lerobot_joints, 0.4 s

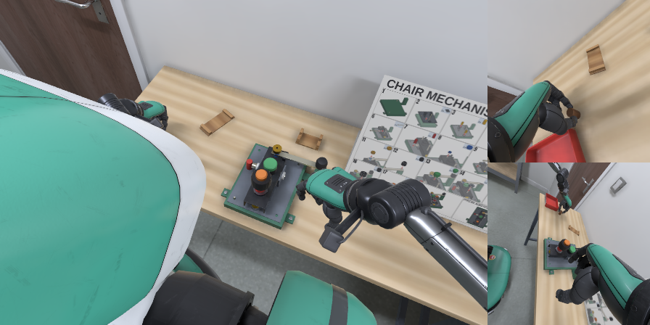R joints 51 84 -68 136 81 -44 -10, 325 -172 1043, 1 1 -100, 51 86 1, 42, tips 15 7 124, 15 86 126, 6 43 74, -10 40 66, -21 39 59. L joints 9 50 -28 93 32 -45 29, 480 325 855, 0 -1 -100, -100 0 0, 7, tips 15 -30 124, 16 -60 126, 7 -44 68, -9 -40 59, -21 -40 54. Torso joints 398. Base. Camera 9 -166 1664, 49 23 -84, 41 -91 -1
{"right_j1.pos": 51.2, "right_j2.pos": 84.5, "right_j3.pos": -67.7, "right_j4.pos": 136.5, "right_j5.pos": 81.0, "right_j6.pos": -43.7, "right_j7.pos": -9.8, "right_grip.pos": 44, "right_thumb_x.pos": 14.8, "right_thumb_y.pos": 7.2, "right_thumb_z.pos": 124.2, "right_index_x.pos": 14.8, "right_index_y.pos": 86.2, "right_index_z.pos": 125.6, "right_middle_x.pos": 6.4, "right_middle_y.pos": 43.2, "right_middle_z.pos": 74.2, "right_ring_x.pos": -10.2, "right_ring_y.pos": 40.4, "right_ring_z.pos": 65.8, "right_little_x.pos": -20.9, "right_little_y.pos": 38.5, "right_little_z.pos": 59.0, "left_j1.pos": 9.3, "left_j2.pos": 49.5, "left_j3.pos": -28.0, "left_j4.pos": 93.4, "left_j5.pos": 31.5, "left_j6.pos": -45.4, "left_j7.pos": 29.2, "left_grip.pos": 7, "left_thumb_x.pos": 14.9, "left_thumb_y.pos": -29.8, "left_thumb_z.pos": 124.2, "left_index_x.pos": 16.0, "left_index_y.pos": -59.7, "left_index_z.pos": 125.7, "left_middle_x.pos": 6.5, "left_middle_y.pos": -43.7, "left_middle_z.pos": 67.6, "left_ring_x.pos": -9.4, "left_ring_y.pos": -40.3, "left_ring_z.pos": 58.7, "left_little_x.pos": -21.0, "left_little_y.pos": -39.6, "left_little_z.pos": 53.5, "t1.pos": 397.7, "forward.pos": 0.0, "left.pos": 0.0, "turn_left.pos": 0.0}

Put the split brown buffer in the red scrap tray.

{"right_j1.pos": 51.2, "right_j2.pos": 84.5, "right_j3.pos": -67.7, "right_j4.pos": 136.5, "right_j5.pos": 80.9, "right_j6.pos": -43.7, "right_j7.pos": -9.7, "right_grip.pos": 44, "right_thumb_x.pos": 14.7, "right_thumb_y.pos": 7.4, "right_thumb_z.pos": 124.2, "right_index_x.pos": 15.0, "right_index_y.pos": 85.8, "right_index_z.pos": 124.9, "right_middle_x.pos": 6.4, "right_middle_y.pos": 43.2, "right_middle_z.pos": 74.4, "right_ring_x.pos": -10.3, "right_ring_y.pos": 40.2, "right_ring_z.pos": 65.8, "right_little_x.pos": -20.5, "right_little_y.pos": 38.6, "right_little_z.pos": 59.1, "left_j1.pos": 6.6, "left_j2.pos": 56.8, "left_j3.pos": -23.7, "left_j4.pos": 101.4, "left_j5.pos": 36.8, "left_j6.pos": -48.9, "left_j7.pos": 30.3, "left_grip.pos": 0, "left_thumb_x.pos": 16.0, "left_thumb_y.pos": -40.8, "left_thumb_z.pos": 121.3, "left_index_x.pos": 17.5, "left_index_y.pos": -49.5, "left_index_z.pos": 122.3, "left_middle_x.pos": 6.6, "left_middle_y.pos": -43.7, "left_middle_z.pos": 64.1, "left_ring_x.pos": -10.2, "left_ring_y.pos": -41.6, "left_ring_z.pos": 56.5, "left_little_x.pos": -20.8, "left_little_y.pos": -40.1, "left_little_z.pos": 51.7, "t1.pos": 397.7, "forward.pos": 0.1, "left.pos": 0.0, "turn_left.pos": 0.0}
